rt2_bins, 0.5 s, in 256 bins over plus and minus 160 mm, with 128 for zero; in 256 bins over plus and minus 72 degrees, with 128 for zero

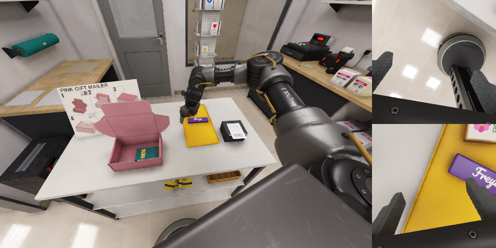R 623 -286 92, 26 5 -97, 31 -95 4, 85. L 379 411 387, 0 0 -100, 0 -100 0, 110. Base. Head -26 46. Camera 123 -36 612, 63 -30 -72, -43 -90 0

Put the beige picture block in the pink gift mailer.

0 204 77 113 134 121 101 58 128 128 128 128 128 128 0 128 128 128 128 128
